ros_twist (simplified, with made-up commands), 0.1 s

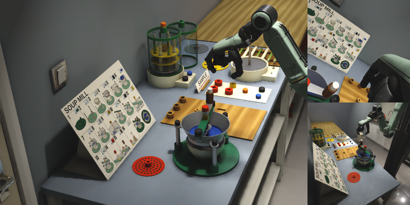R 525 21 293, 5 0 -100, 100 -8 5, 38, tips 19 17 139, 20 95 139, 8 53 88, -14 48 78. Base. Camera -66 1457 1059, 46 -74 -49, -87 -50 -6

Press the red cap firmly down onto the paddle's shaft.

twist: {linear: {x: -0.003, y: -0.009, z: -0.006}, angular: {x: 0.00, y: 0.00, z: 0.00}}
gripper: {position: 0.038}
thumb: {thumb_x: 0.000, thumb_y: 0.000, thumb_z: 0.000}
index: {index_x: 0.000, index_y: 0.000, index_z: 0.000}
middle: {middle_x: 0.000, middle_y: 0.000, middle_z: 0.000}
ring: {ring_x: 0.000, ring_y: 0.000, ring_z: 0.000}
cmd_vel: {linear: {x: 0.000, y: 0.000}, angular: {z: 0.00}}
